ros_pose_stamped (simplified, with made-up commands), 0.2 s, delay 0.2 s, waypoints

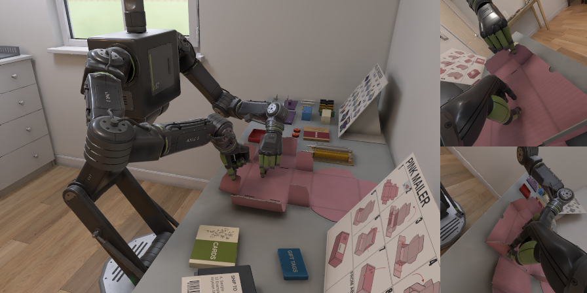R 376 -113 75, 17 0 -99, 0 100 0, 0, tips 15 40 125, 16 54 126, 6 44 74, -10 40 66, -21 39 59. L 445 30 20, 0 -17 -99, -1 98 -17, 8, tips 15 -31 124, 15 -64 126, 6 -44 74, -10 -40 66, -22 -39 59. Base. Camera 617 -973 590, -29 86 -42, 95 31 -1
right_pose: {position: {x: 0.3763, y: -0.1126, z: 0.0747}, orientation: {x: -0.002, y: 0.996, z: 0.000, w: 0.084}}
right_gripper: {position: 0.0000}
right_thumb: {thumb_x: 0.0154, thumb_y: 0.0401, thumb_z: 0.1247}
right_index: {index_x: 0.0163, index_y: 0.0536, index_z: 0.1258}
right_middle: {middle_x: 0.0061, middle_y: 0.0436, middle_z: 0.0736}
right_ring: {ring_x: -0.0098, ring_y: 0.0403, ring_z: 0.0657}
right_little: {little_x: -0.0214, little_y: 0.0393, little_z: 0.0591}
left_pose: {position: {x: 0.4446, y: 0.0298, z: 0.0202}, orientation: {x: 0.007, y: -0.996, z: 0.087, w: 0.001}}
left_gripper: {position: 0.0085}
left_thumb: {thumb_x: 0.0152, thumb_y: -0.0306, thumb_z: 0.1238}
left_index: {index_x: 0.0154, index_y: -0.0645, index_z: 0.1257}
left_middle: {middle_x: 0.0063, middle_y: -0.0436, middle_z: 0.0742}
left_ring: {ring_x: -0.0096, ring_y: -0.0403, ring_z: 0.0660}
left_little: {little_x: -0.0215, little_y: -0.0392, little_z: 0.0594}
base: {forward: 0.0000, left: 0.0000, turn_left: 0.000}

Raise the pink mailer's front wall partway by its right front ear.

right_pose: {position: {x: 0.4103, y: -0.1102, z: 0.0725}, orientation: {x: -0.002, y: 0.999, z: 0.000, w: 0.054}}
right_gripper: {position: 0.0002}
right_thumb: {thumb_x: 0.0174, thumb_y: 0.0611, thumb_z: 0.1156}
right_index: {index_x: 0.0203, index_y: 0.0336, index_z: 0.1168}
right_middle: {middle_x: 0.0062, middle_y: 0.0437, middle_z: 0.0684}
right_ring: {ring_x: -0.0098, ring_y: 0.0402, ring_z: 0.0604}
right_little: {little_x: -0.0203, little_y: 0.0404, little_z: 0.0553}
left_pose: {position: {x: 0.4431, y: 0.0334, z: 0.0035}, orientation: {x: 0.006, y: -0.996, z: 0.088, w: 0.004}}
left_gripper: {position: 0.0314}
left_thumb: {thumb_x: 0.0092, thumb_y: -0.0085, thumb_z: 0.1258}
left_index: {index_x: 0.0152, index_y: -0.0650, index_z: 0.1258}
left_middle: {middle_x: 0.0063, middle_y: -0.0435, middle_z: 0.0742}
left_ring: {ring_x: -0.0097, ring_y: -0.0403, ring_z: 0.0661}
left_little: {little_x: -0.0210, little_y: -0.0392, little_z: 0.0595}
base: {forward: 0.0005, left: 0.0005, turn_left: 0.000}
